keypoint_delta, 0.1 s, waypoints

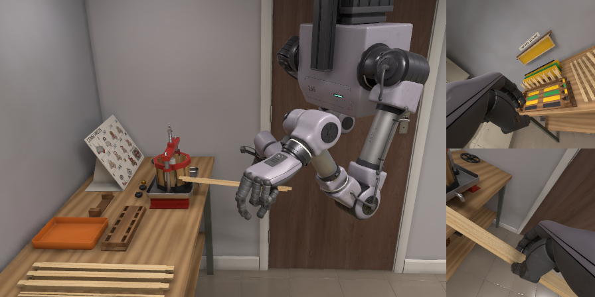R 107 704 1411, -21 96 -20, 15 24 96, 19, tips 16 29 124, 22 63 125, 5 63 125, -12 43 56, -28 41 50. L 52 405 683, -24 95 -19, 86 29 42, 22, tips 15 -28 124, 22 -66 126, 5 -65 125, -11 -40 66, -27 -37 60. Base. Camera 815, -1 36 93, 100 3 0

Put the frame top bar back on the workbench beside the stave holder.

R455485468501503513496497485t504529489i499482493m500488495r500499500l500499501 L500500499504501503496498500t500500500i500499500m500500500r500500500l500500500 B501500500
